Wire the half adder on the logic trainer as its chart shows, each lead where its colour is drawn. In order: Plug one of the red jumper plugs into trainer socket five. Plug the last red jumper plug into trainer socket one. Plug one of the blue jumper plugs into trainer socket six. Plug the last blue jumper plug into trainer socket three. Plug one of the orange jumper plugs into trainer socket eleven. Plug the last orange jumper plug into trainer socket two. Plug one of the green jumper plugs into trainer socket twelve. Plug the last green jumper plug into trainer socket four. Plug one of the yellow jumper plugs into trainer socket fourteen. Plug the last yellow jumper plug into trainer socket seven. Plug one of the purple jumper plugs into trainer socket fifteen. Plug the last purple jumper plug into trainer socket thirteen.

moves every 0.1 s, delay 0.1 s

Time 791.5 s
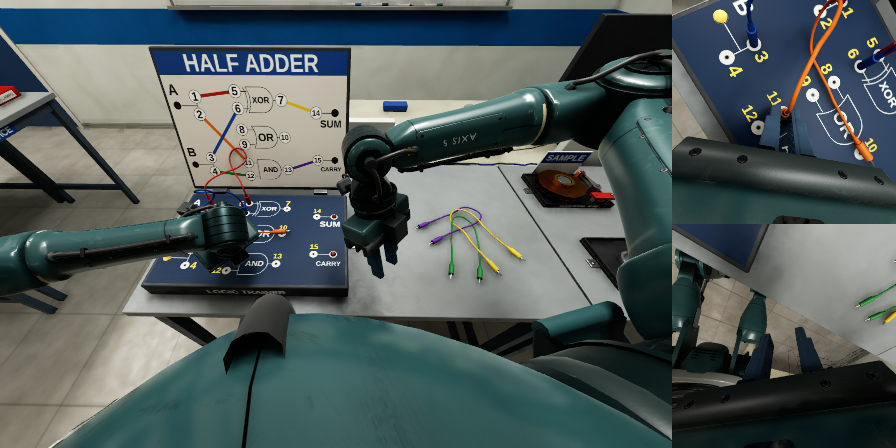C549 R524598307524594476570500571029e584531323 L437619329462586535566499575011e392557277 E487550

L499497503
hold
hold
L499497502501500500500
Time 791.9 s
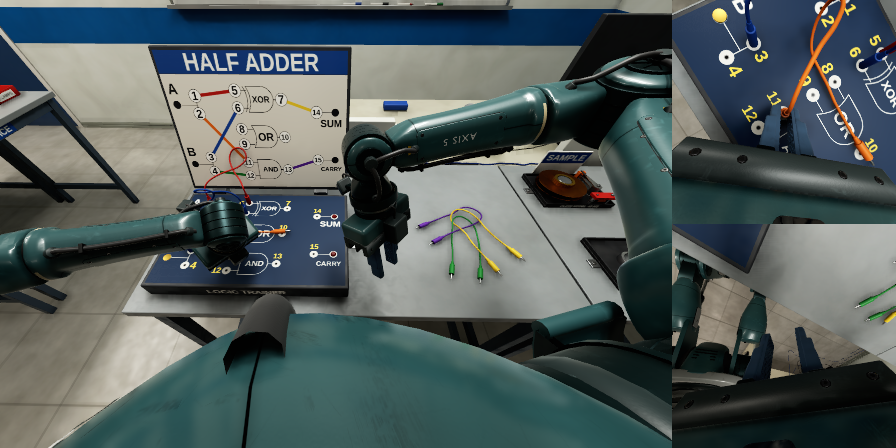C549 R524598307524594476570500571029e584531323 L437619329463587533566500575011e392557277 E487550

hold
L500497502501500500519
L500499501
L501501500
hold
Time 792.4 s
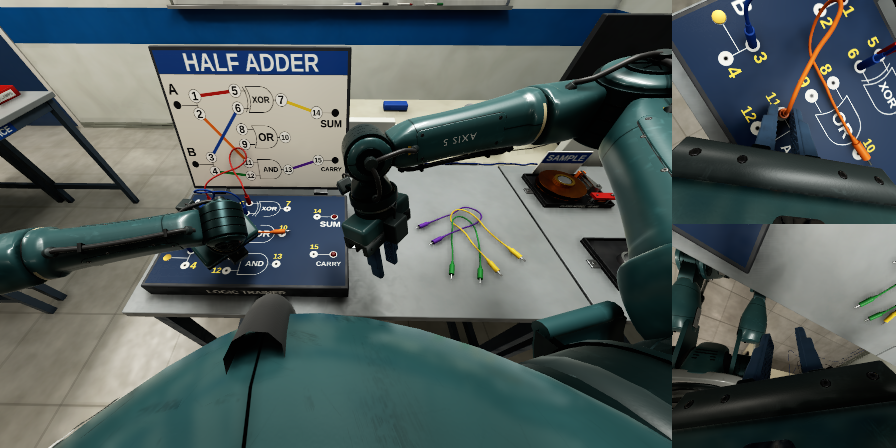C549 R524598307524594476570500571029e584531323 L437619329463587533566500575026e392557277 E487550

L500500499
L501495498
L503489497
L504483496
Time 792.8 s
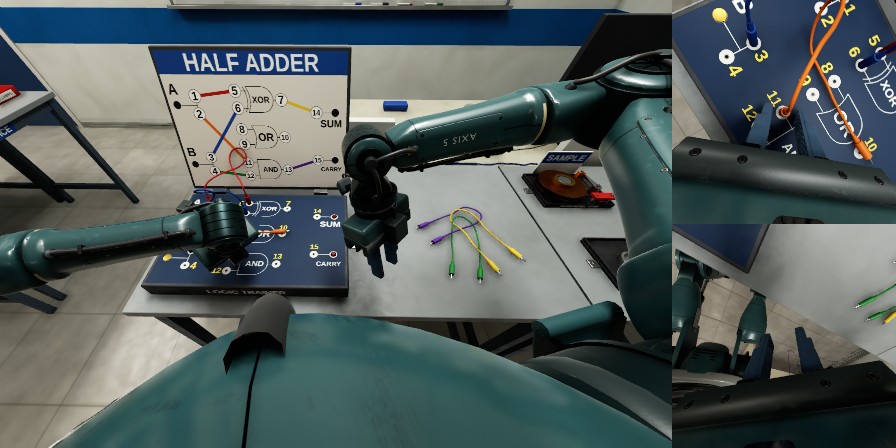C549 R524598307524594476570500571029e584531323 L437618328463587533566500575030e392556277 E487550

L505480496499499499500
L505478496496497496500
L506476498493494492520e499486503
L507474501489490486500e499488502
